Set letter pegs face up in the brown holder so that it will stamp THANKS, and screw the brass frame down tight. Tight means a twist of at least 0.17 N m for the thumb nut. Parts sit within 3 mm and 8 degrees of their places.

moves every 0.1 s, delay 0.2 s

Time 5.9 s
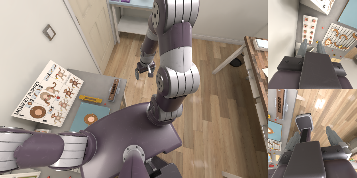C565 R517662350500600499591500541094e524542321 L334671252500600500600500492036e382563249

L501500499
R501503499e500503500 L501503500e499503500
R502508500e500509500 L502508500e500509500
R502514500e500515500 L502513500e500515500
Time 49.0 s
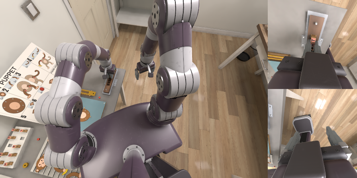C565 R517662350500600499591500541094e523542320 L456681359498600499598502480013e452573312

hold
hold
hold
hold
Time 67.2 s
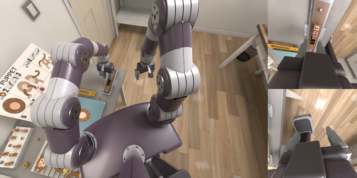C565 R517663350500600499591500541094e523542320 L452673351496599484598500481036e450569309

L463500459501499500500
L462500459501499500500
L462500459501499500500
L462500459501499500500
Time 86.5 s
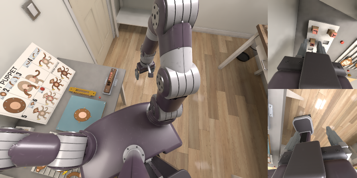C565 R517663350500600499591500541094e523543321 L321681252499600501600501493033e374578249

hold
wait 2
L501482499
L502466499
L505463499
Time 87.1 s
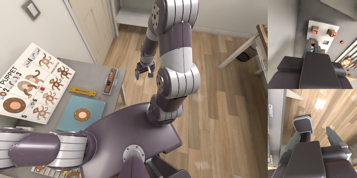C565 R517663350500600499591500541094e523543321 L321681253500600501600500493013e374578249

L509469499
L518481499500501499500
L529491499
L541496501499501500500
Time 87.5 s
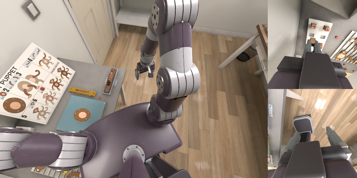C565 R517663350500600499591500541094e523543321 L323668252499600501600501493013e379568249

L550498503499502500500
L553499510500502499500
L551499517
L547499525500501499500
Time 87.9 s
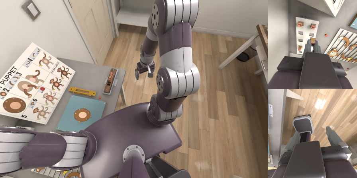C565 R517663350501600499591500541094e523543321 L339666253498600500600502491013e388558249

L544499531500501499500
L542499534
L542499534501501499500
L542500534501502499500
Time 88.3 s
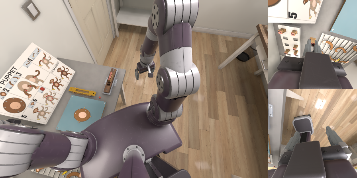C565 R517663350501600499591500541094e523543321 L358665263499600499599501489013e398551255

L541500534
L542500534501501499500
L542499535501501499500
L542499535501501499500
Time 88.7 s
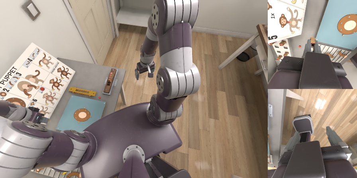C565 R517663350501600499591500541094e523543321 L375666278499600499599501488013e407547263

L541499534501502499500
L541500534
L541500534501501499500
L542499534
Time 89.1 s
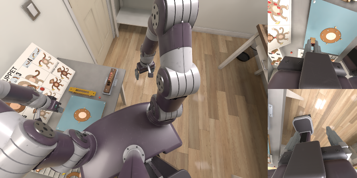C565 R517663350501600499591500541094e523543320 L392665293499600499599501486013e417546271

L541499535501501499500
L541499535501502498500
L542500534
L542499535501501499500
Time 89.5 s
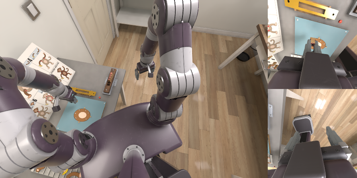C565 R517663350501600499591500541094e523543320 L409665308498600499599502485013e426546279

L541499535501501499500
L541499534501501499500
L542499534501501499500
L542499535501501499500
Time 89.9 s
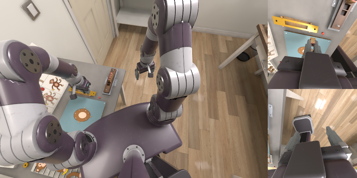C565 R517663350501600499591500541094e523543320 L425665321499600499599501483013e435549287

L540500534501501499500
L537501531501502499500
L532503526
L521511517
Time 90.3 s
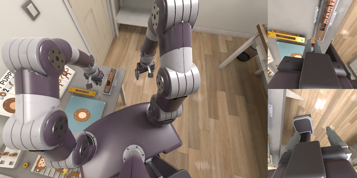C565 R517663350500600499591500541094e523543320 L442665336499600499598501481013e445553295

L510518509
L503522503
L500521500
L500513499
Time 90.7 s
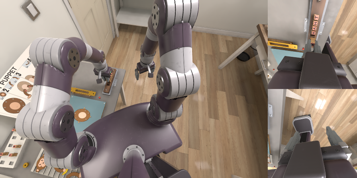C565 R516663350500600499591500541094e522542320 L453669346499600499598501480013e450559301

hold
hold
hold
hold
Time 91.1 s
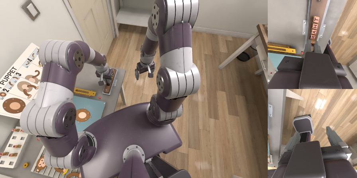C565 R517663350500600499591500541094e523542320 L453676346500600500598500480013e450563304

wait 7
L499499499
L498499499
hold
hold
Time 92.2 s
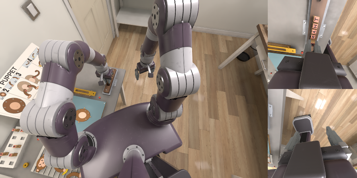C565 R517663350500600499591500541094e523543320 L453676346500600500598500480013e450563304

hold
L499500498
L499501498
L499501499500499500500
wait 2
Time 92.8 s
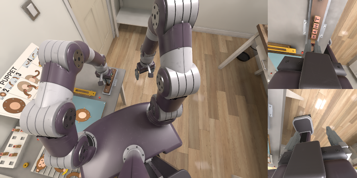C565 R517663350500600499591500541094e523543320 L453676346500600500598500480013e450563304

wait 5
L500501499500501499500
L500503499
L500504498
L500504498
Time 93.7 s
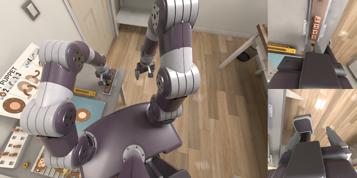C565 R517663350500600499591500541094e523543320 L453677346500600500598500480013e450563304

L500504499
L500504499
L500504499
L500504499
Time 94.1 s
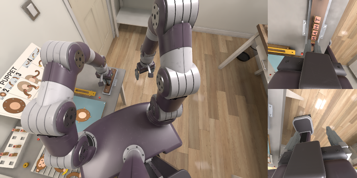C565 R517663350500600499591500541094e523543320 L453679346500600500598500480013e450565305

L500504499
L500503499
hold
hold
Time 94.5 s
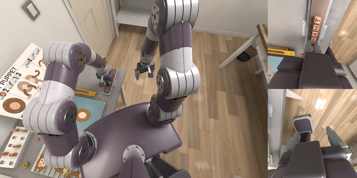C565 R517663350500600499591500541094e523543320 L453681346500600500598500480013e450566306

hold
L499499499500500500523
hold
hold
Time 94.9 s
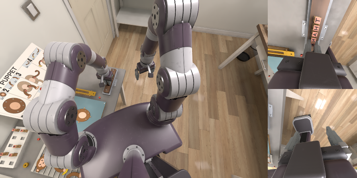C565 R517663350500600499591500541094e523543320 L453682346500600500598500480015e450567306

hold
L500492498
L499479497
L496474494501499500500
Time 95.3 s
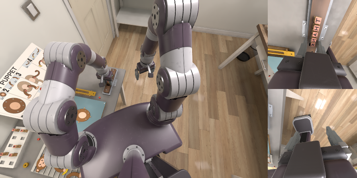C565 R517663350500600499591500541094e523543320 L453681346500600500598500480036e450567306

L490481487500497500500
L482491477500495500500
L473498468500493500500
L466501461500493501500
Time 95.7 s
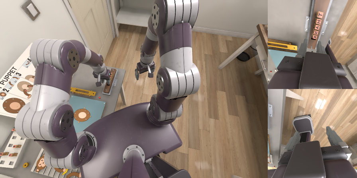C565 R517663350500600499591500541094e523543320 L450673343500600500599500483036e448560301

L462502459500494501500
L460501460499496501500
L458500462
L457500463
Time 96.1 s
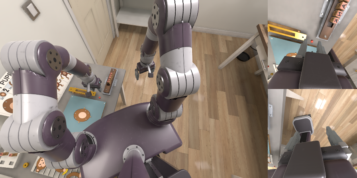C565 R517663350500600499591500541094e523543320 L436673327500600501600500492036e441554294

L457500464500500500500
L457500464
L457500464
L457500464
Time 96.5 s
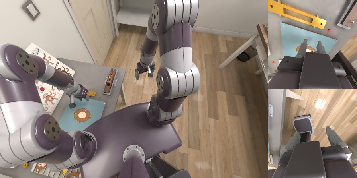C565 R517663350500600499591500541094e523543320 L418673311501600501600499493036e429551287

L457500464
L456500464
L456500464
L457500464
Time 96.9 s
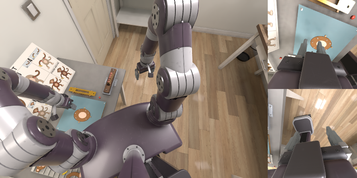C565 R517663350500600499591500541094e523543321 L399674296501600501600499493036e417551278

L457500463
L456500463
L456500464
L457500464
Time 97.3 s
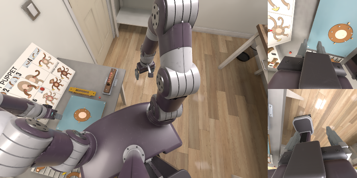C565 R517663350500600499591500541094e523543321 L381674281501600501600499493036e406552268

L457500464
L456499464
L456499464
L457499464
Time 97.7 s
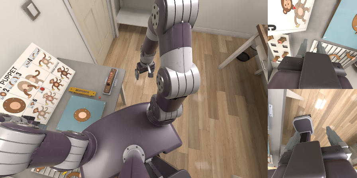C565 R517663350500600499591500541094e523543321 L365674268501600501600499493036e396555258

L457500464
L458500465
L461500468
L470499474
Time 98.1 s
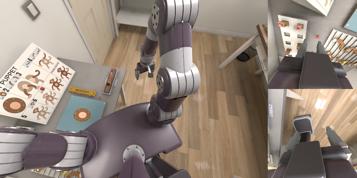C565 R517663350500600499591500541094e523543321 L345674251501600501600499493036e388560249

L481499483
L490499491
hold
hold
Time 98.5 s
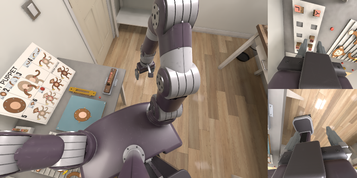C565 R517663350500600499591500541094e523543321 L334674241500600501600500493036e382566243

hold
hold
hold
L502498500
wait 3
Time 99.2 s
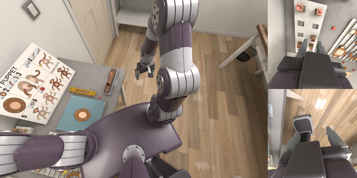C565 R517663350501600499591500541094e523543321 L333674241500600500600500493036e382566243

hold
L501499500
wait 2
L502506500
L502514500
L502516500
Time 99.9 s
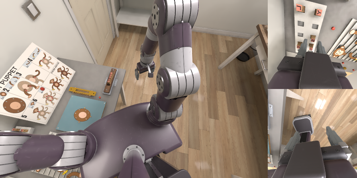C565 R517663350500600499591500541094e523543321 L333674241500600500600500493036e382566243

L502513500
L501506500
L501501500
hold
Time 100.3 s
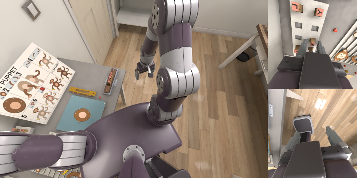C565 R517663350501600499591500541094e523543321 L334681241500600500600500493036e380570243

L502499500500501501464
hold
L501499500500500500500
hold
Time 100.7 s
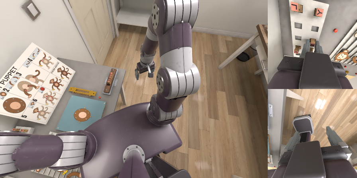C565 R517663350500600499591500541094e523543321 L333681241499600500600501492013e379571243

hold
hold
L502481499
L502465500
L504462502
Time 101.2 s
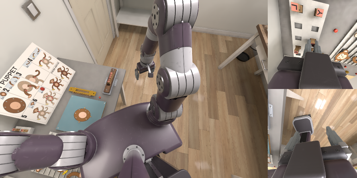C565 R517663350501600499591500541094e523543321 L333681241500600500600500492013e379571243

L508469505
L514481511
L522492517
L531497524500501500500
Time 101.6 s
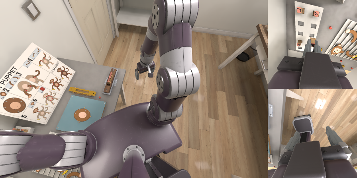C565 R517663350500600499591500541094e523543321 L335668242499600500600501492013e385561244

L538498531500502500500
L542499533
L543499533501501499500
L543499533501501499500
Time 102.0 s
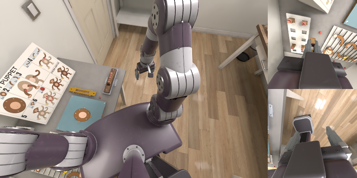C565 R517663350501600499591500541094e523543321 L347666253499600500600501491013e392555249

L542499534
L542499534501502499500
L542499533
L542499533501501499500
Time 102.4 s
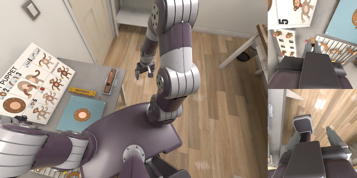C565 R517663350501600499591500541094e523543321 L362666265499600500600501490013e402549257

L542499534500501499500
L542500534
L542500533501502499500
L542499533
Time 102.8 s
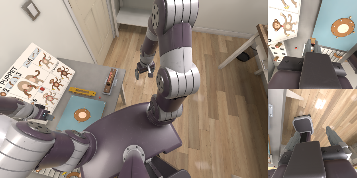C565 R517663350501600499591500541094e523543321 L381666282499600499599501488013e411547265

L542499534
L542499534501501499500
L542499533501502499500
L542499533
